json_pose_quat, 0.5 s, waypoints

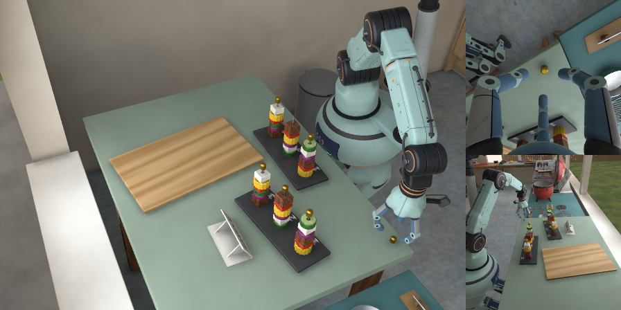R 188 517 55, 0 -2 -100, 87 50 -1, 56, tips 0 -36 146, 31 18 146, -31 18 146. Base. Camera 927 1045 1054, -32 -65 -69, -90 43 2
{"arm": {"position": [0.188, 0.517, 0.055], "rotation": [0.004, 0.500, 0.866, -0.007], "gripper": 0.056, "thumb": [0.000, -0.036, 0.146], "index": [0.031, 0.018, 0.146], "middle": [-0.031, 0.018, 0.146]}, "base": [0.000, 0.000, 0.000]}

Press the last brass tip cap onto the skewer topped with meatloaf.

{"arm": {"position": [0.186, 0.521, 0.045], "rotation": [0.003, 0.500, 0.866, -0.005], "gripper": 0.035, "thumb": [0.000, -0.024, 0.146], "index": [0.021, 0.012, 0.146], "middle": [-0.021, 0.012, 0.147]}}
